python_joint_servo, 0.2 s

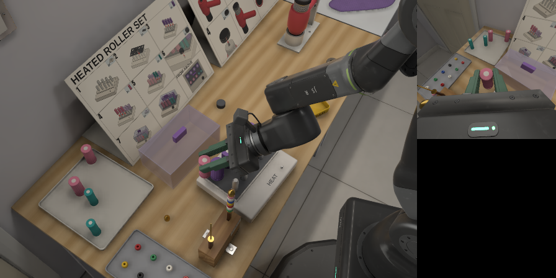R joints 27 29 112 101 36 47, 511 -68 188, 79 25 -56, 31 -95 0, 26. Torso joints 468. Base. Camera 382 358 943, 15 -53 -83, -96 -27 0
arm.servo_j([0.467, 0.515, 1.960, 1.765, 0.634, 0.821])
arm.gripper.move(0.026)
torso.move(0.468)
base.move(0.000, 0.000, 0.000)

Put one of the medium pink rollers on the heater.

arm.servo_j([0.590, 0.517, 2.067, 1.802, 0.713, 0.672])
arm.gripper.move(0.000)
